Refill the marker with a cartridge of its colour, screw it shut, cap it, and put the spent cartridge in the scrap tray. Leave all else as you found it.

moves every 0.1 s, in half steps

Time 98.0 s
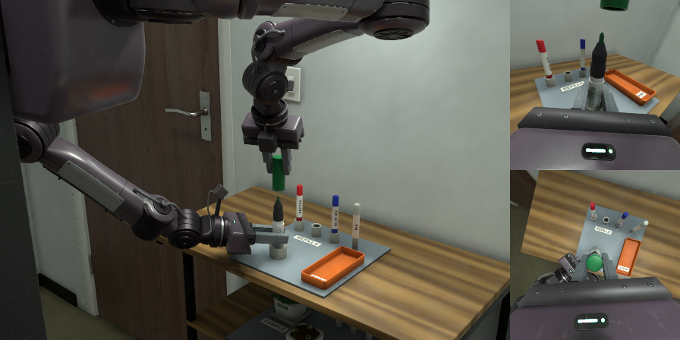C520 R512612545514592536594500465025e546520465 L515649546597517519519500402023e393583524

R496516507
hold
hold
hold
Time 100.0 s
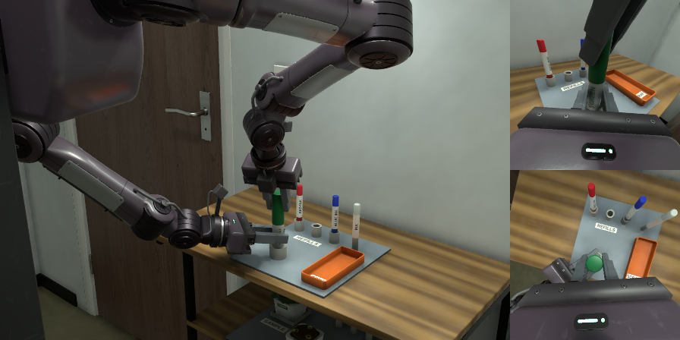C520 R512633547515591538593500464026e543531469 L515649546596518520520500402023e393583524

hold
R496510496
R496498496
R496496496
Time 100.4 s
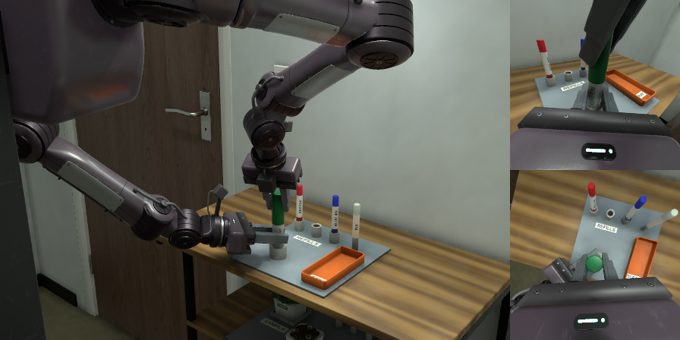C520 R512633547514592538593500464025e543531468 L515649546596518519520500402023e393583524

hold
hold
R496496496499500501515
hold
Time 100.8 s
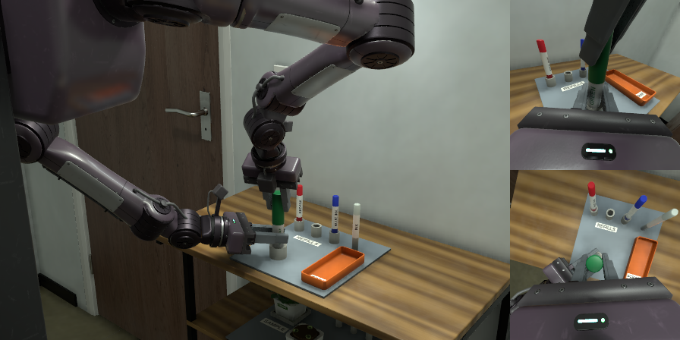C520 R512633547514592537593500464025e543531468 L515649546596518519520500402023e392583524

R496496499
hold
hold
hold
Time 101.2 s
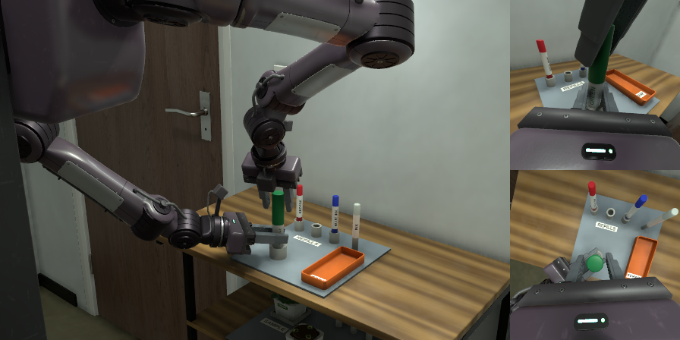C520 R511633546514592537593500464040e543531468 L515649546597518519519501402023e393583524

R496486493
R493462485e507478493
R497446480
R508446480500504500500
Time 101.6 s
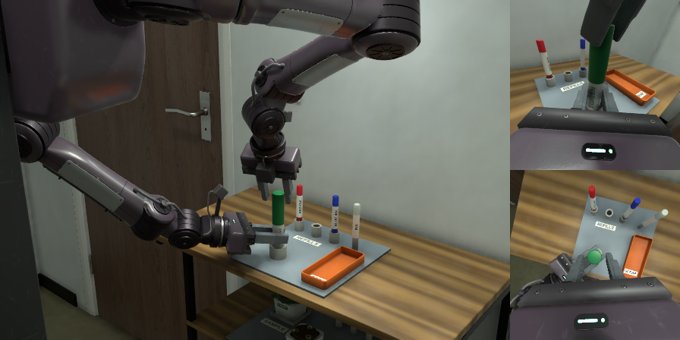C520 R511626544514592537593501464040e545526466 L515649546597517519519501402023e393583524

R535458487499510499500
R571476499499516499500
R593494508500518500500
R598506512500518500500
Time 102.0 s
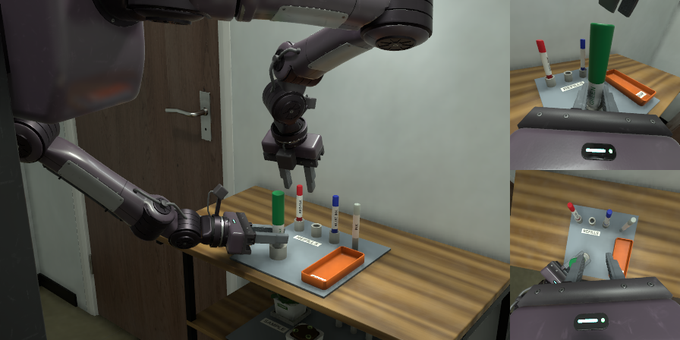C520 R525620543518592535589500454040e547523459 L516649546597518519519501402023e393583524

R598512515500518500500
R596518516500520500500
R584522515500518500500
R560526516500514500500
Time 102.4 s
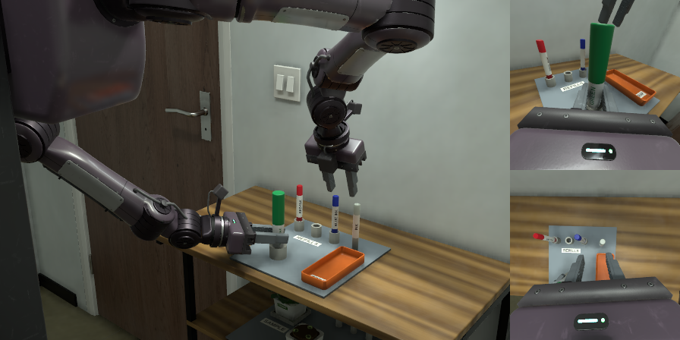C520 R547624546522592532582501442040e547524459 L516649546597518519519501402023e393583524

R534520511501508499500
R511508503501504499500
hold
hold
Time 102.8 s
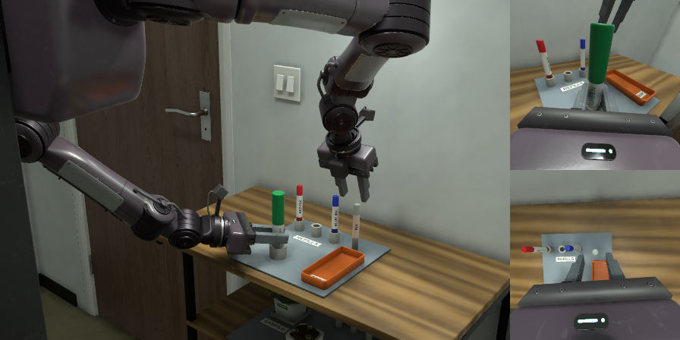C520 R552627548523592531579501439040e546526461 L516649546597517519520501402023e393583524

hold
hold
R504518507
R509536514e489514534
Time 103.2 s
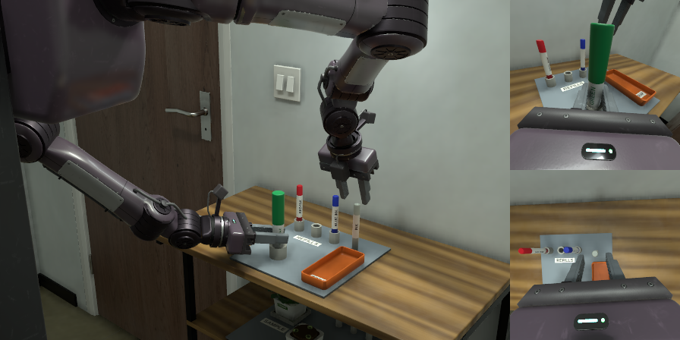C520 R553631549523592531579501439040e546526462 L515649546597518519520501402023e393583524

R509536514
R506526511
R500514503
hold
